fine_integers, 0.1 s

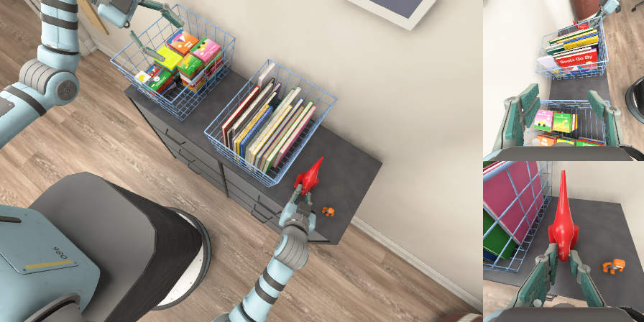R 528 -368 65, 75 13 -64, 17 -99 0, 22. L 580 142 322, 34 -64 -69, -92 -8 -39, 84. Camera 301 -286 768, 27 18 -94, 59 -80 2
52816,-36813,6532,-27753,-2390,-12939,2163,58021,14170,32181,18523,-19869,11239,8369

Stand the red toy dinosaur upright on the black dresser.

52765,-36747,6507,-27758,-2393,-12929,5082,58027,14167,32180,18523,-19867,11237,8368
